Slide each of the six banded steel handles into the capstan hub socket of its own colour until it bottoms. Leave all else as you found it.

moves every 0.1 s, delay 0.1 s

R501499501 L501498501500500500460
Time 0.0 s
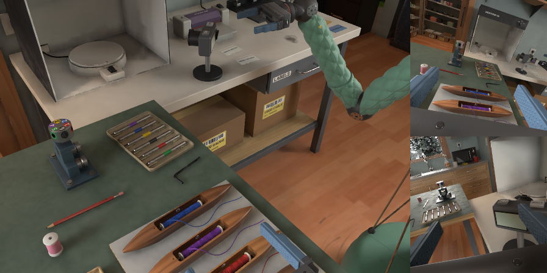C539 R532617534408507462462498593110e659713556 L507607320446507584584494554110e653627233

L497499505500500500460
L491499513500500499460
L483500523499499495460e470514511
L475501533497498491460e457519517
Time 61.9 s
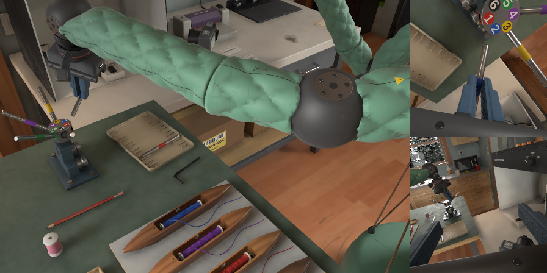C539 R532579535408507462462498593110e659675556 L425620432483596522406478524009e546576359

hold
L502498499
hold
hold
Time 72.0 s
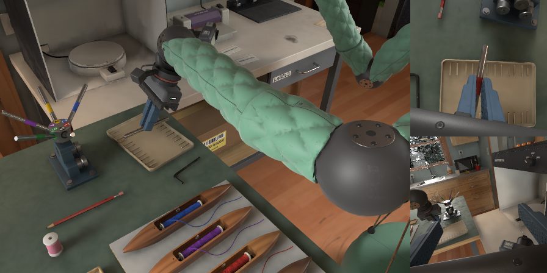C539 R532579535408507462462498593110e659675556 L460636425462592487453493588009e551576327

L475468487506517484500
L475471487505516480500
L477476488505514479500
L478481489505512481500
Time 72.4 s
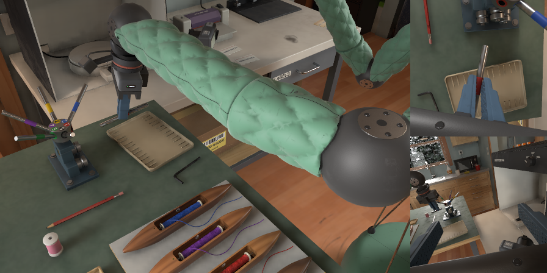C539 R532579535408507462462498593110e659675556 L449623420486599502474494596009e549570334

R502498499 L478487490504510486500
L480494492502506492500
L484499494501503496500
L491502496
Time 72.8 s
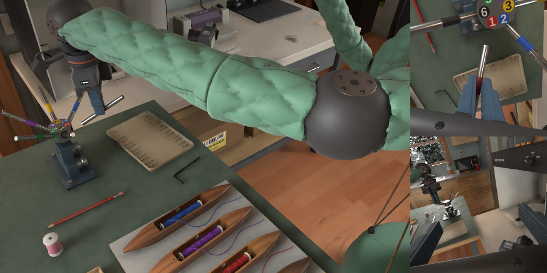C539 R532580535408507462462498593110e659675556 L439620417506599508484493599009e546568350

L497502497
R501498498
hold
R501498499
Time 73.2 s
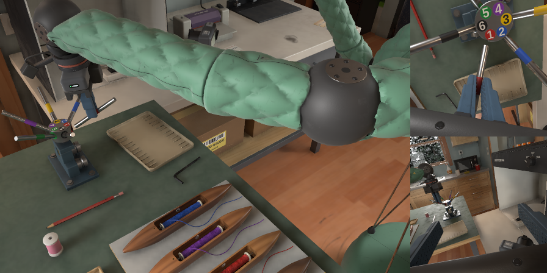C539 R532579535408507462462498593110e659675556 L437621416506599508485493599009e546568352

hold
L500499499
L498500499
L498500499
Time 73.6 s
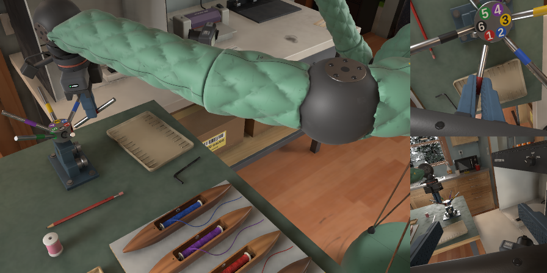C539 R532579535408507462462498593110e659675556 L436621416506599508485493599009e546568353

L499500499
L499499498
L499499498
L499498498
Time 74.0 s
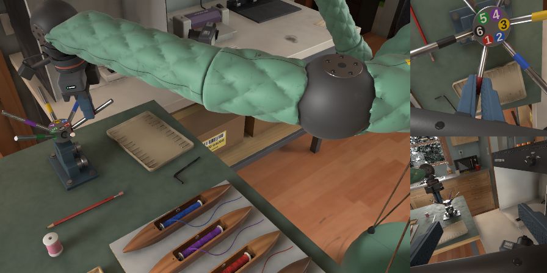C539 R532579535408507462462498593110e659675556 L435622416507599508485493599009e546568355

L499498499
L500498499
L500499499
L500499499
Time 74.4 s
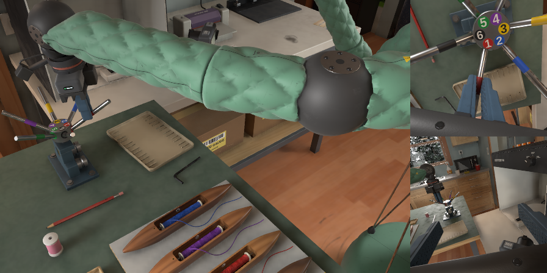C539 R532579535408507462462498593110e659675556 L434622416507599508485493599009e546568357

L500499499
L501499499
hold
hold
L501500499
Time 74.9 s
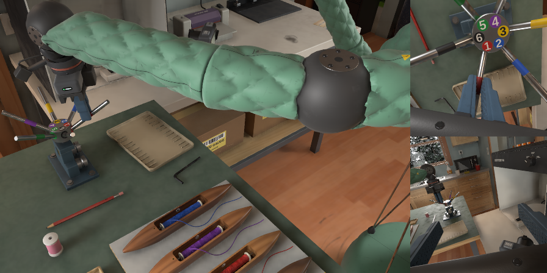C539 R532579535408507462462498593110e659675556 L433622416506600508485493599009e546568358

L499501499
L498502499
L498502499
L499502499
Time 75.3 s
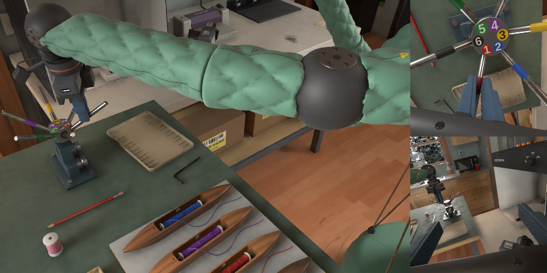C539 R532579535408507462462498593110e659675556 L432624415506600508485493599009e546568361

L501501499
hold
hold
L502499499500500500510
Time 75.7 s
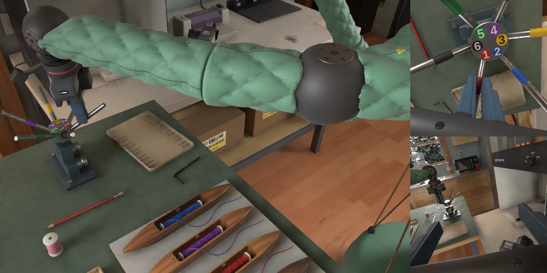C539 R532579535408507462462498593110e659675556 L431624415506600508485493599009e546568363

L502499499500500500508
hold
hold
hold
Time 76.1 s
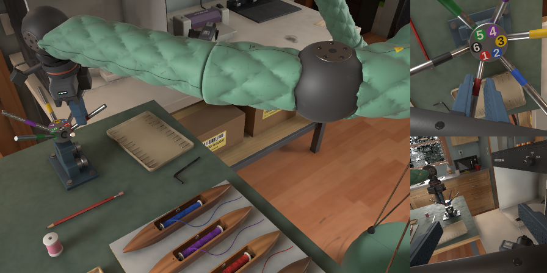C539 R532580535408507462462498593110e659675556 L430625416506600507485494599017e546568364

hold
hold
hold
L504498498
hold
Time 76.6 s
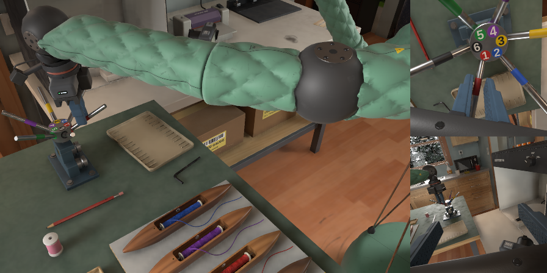C539 R532579535408507462462498593110e659675556 L430624415506600508485494599017e546568363

hold
hold
hold
L503490498
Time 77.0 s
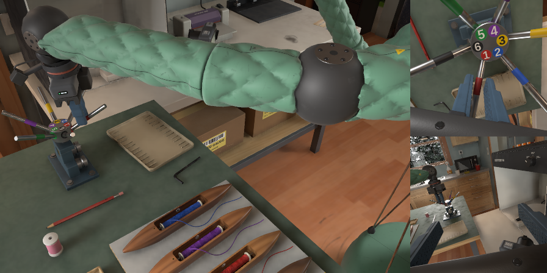C539 R532579535408507462462498593110e659675556 L431624415506600508485494599017e546568363

L502482497501500501500
L501478497501499506500
L502478497502499512500
L504477496503499516533
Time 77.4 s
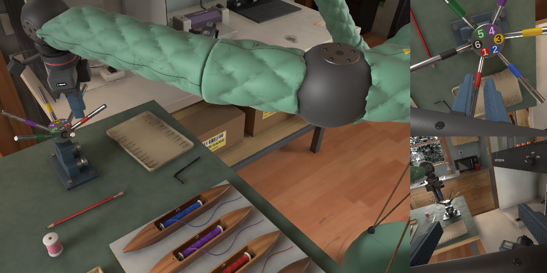C539 R532580535408507462462498593110e659675556 L431617415498600509485491598017e546565352

L507475496503499520500
L511473497503499520500
L516468497502500514500
L519465496500500506500
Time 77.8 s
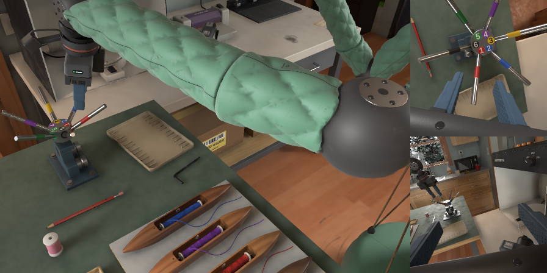C539 R532579535408507462462498593110e659675556 L435606413472595512487484598050e550563329

R501499500 L518469497498500498500
L515475497497500493500
L510484498498500494500
L506489497499500497500
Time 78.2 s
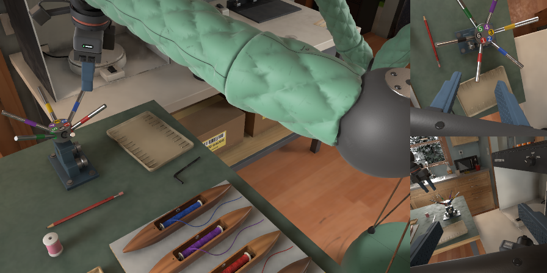C539 R532580535408507462462498592110e659675556 L440596412477597508486488598050e551557327

hold
L503496498
R501498499
R501498499
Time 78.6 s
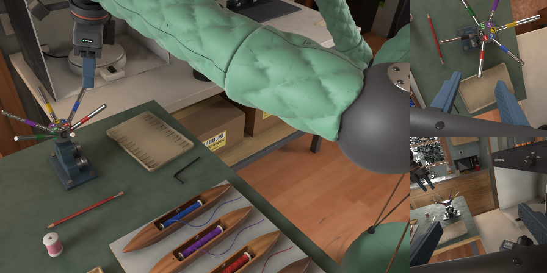C539 R532579535408507462462498593110e659675556 L441595412478597508486489598050e551556327

hold
hold
L501499500
hold
hold
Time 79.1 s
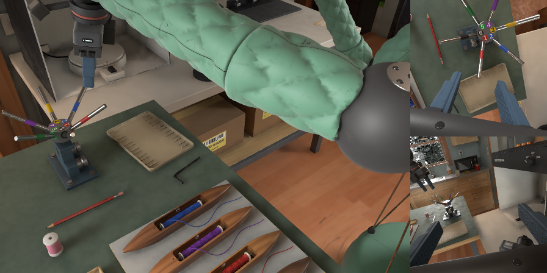C539 R532579535408507462462498593110e659675556 L441595412478597508486489598050e551556327

L501498499
hold
hold
hold
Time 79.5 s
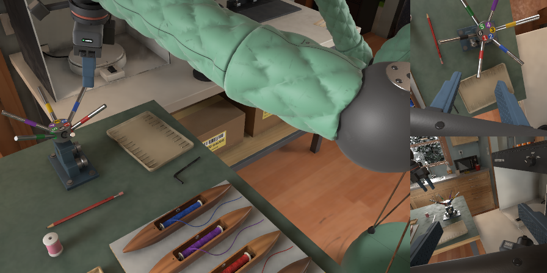C539 R532579535408507462462498593110e659675556 L441595412478597508486489598050e550556327

hold
hold
hold
hold
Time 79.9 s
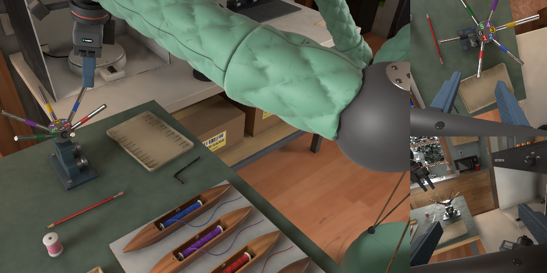C539 R532579535408507462462498593110e659675556 L441595412478597508486489598050e550556327

done
